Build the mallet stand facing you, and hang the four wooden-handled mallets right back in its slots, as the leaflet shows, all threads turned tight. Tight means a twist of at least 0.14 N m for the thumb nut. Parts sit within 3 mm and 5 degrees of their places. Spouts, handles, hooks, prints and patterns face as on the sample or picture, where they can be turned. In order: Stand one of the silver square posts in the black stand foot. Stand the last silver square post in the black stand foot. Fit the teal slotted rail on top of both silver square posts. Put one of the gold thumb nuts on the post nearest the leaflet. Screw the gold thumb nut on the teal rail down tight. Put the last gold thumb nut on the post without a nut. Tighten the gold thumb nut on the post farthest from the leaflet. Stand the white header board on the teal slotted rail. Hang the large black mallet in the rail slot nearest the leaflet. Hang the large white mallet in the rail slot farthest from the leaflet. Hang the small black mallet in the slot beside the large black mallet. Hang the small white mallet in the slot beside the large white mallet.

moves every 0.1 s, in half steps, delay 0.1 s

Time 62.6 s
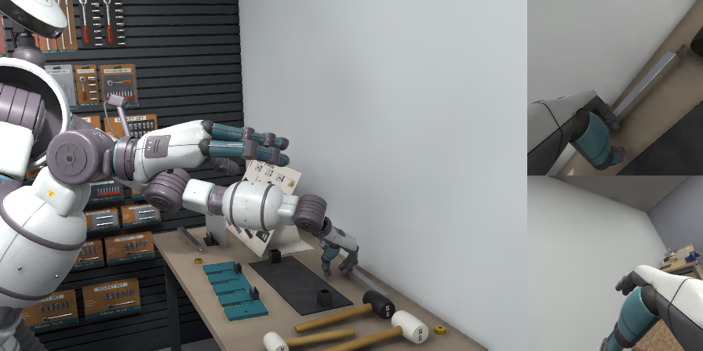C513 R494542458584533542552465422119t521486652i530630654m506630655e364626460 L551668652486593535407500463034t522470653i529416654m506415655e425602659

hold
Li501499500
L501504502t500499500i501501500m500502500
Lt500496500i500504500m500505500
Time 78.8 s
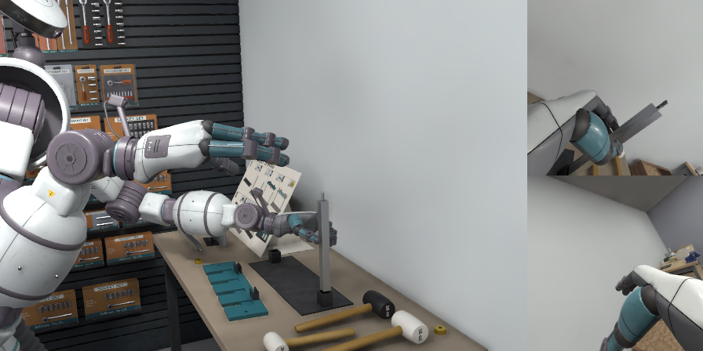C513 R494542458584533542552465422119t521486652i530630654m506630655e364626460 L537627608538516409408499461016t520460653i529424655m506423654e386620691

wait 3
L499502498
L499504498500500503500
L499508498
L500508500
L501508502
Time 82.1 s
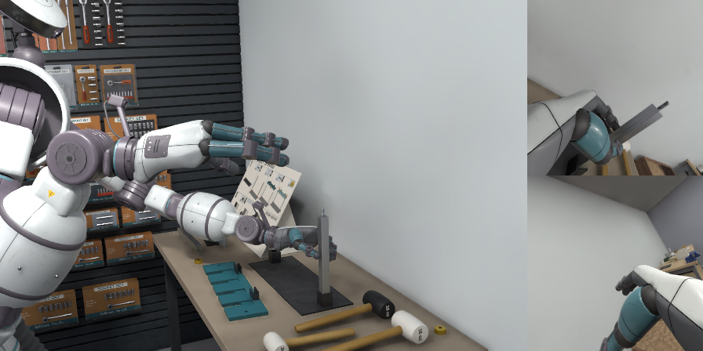C513 R494542458584533542552465422119t521486652i530630654m506630655e364626460 L536638609538516409408497461016t520461653i530425654m506423654e391611697

Lt500501500i500499500m501500500
Lm500499500
Li500499500
Lt500500499m500499500
Lt500502500i500498500m500498500
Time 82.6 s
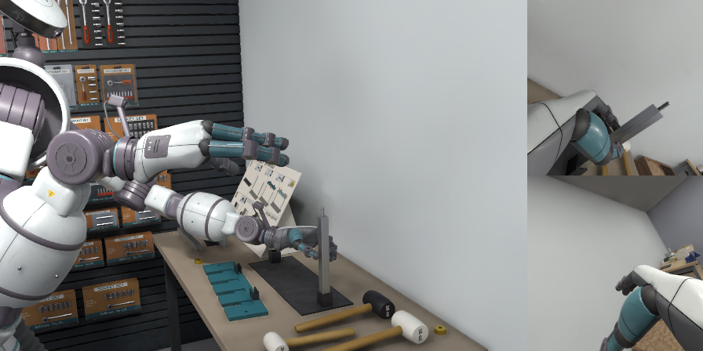C513 R494542458584533542552465422119t521486652i530630654m506630655e364626460 L536638608538516409408497461021t520463653i530422655m506421654e391611697

Lt500506500i500494500m500493500
Lt501507500i499492500m500493500
Lt501504500i500495500m500496500
hold
Lm500501500
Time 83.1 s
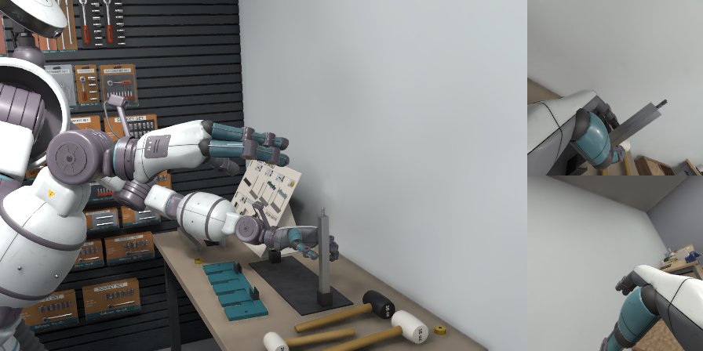C513 R494542458584533542552465422119t521486652i530630654m506630655e364626460 L536638608538516409408497462034t521469653i530415655m506415654e391611697

hold
hold
hold
hold
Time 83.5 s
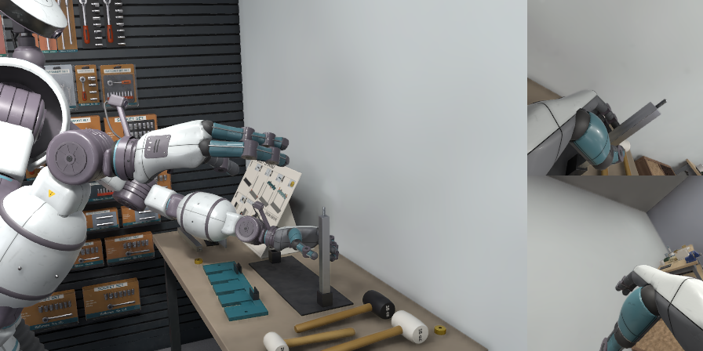C513 R494542458584533542552465422119t521486652i530630654m506630655e364626460 L536638608538516409408497462033t521469653i530415655m506415654e391611697

hold
hold
hold
hold
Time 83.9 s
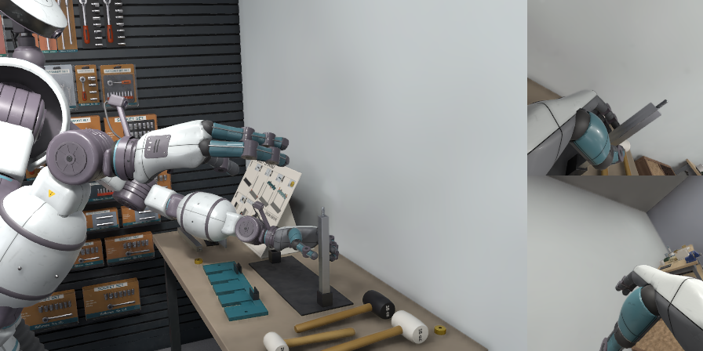C513 R494542458584533542552465422119t521486652i530630654m506630655e364626460 L536638608538516409408497462033t521469653i530415655m506415654e391611697

hold
hold
hold
hold
hold
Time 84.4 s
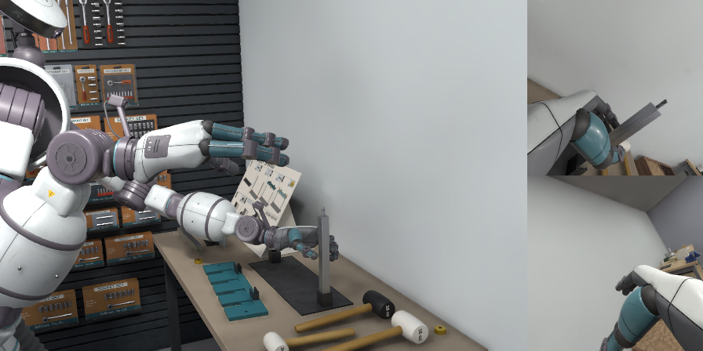C513 R494542458584533542552465422119t521486652i530630654m506630655e364626460 L536638608538516409408497462033t521469653i530415655m506415654e391611697

hold
L498498507
L494498515
L487496530
L479494543503500500500
L468490561506500501500
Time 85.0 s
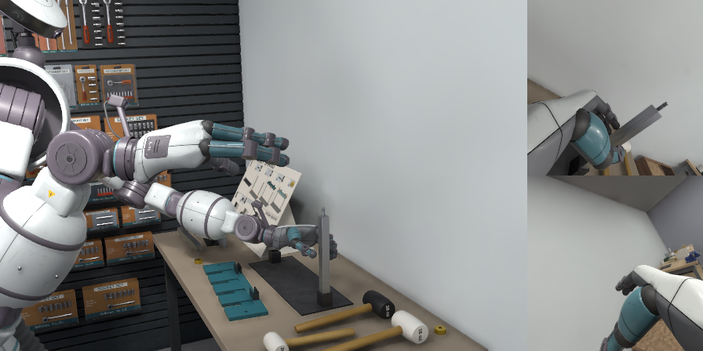C513 R494542457584533542552465422119t521486652i530630654m506630655e364626460 L535637612538516409408497461033t521469653i530415655m506415654e389608702

L456490572508500504500m500499500
L445488583512500506500
L437490586518502507500
L431490591520502507500
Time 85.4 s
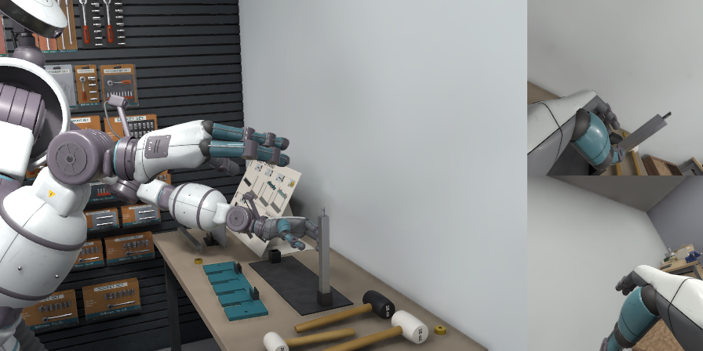C513 R494542458584533542552465422119t521486652i530630654m506630655e363626460 L526636627538524410408497461033t521469653i530415655m506415654e376607712

L428490591522502509500
L423494587523502511500e424454566
L424490586524502509500
L423490584524502509500
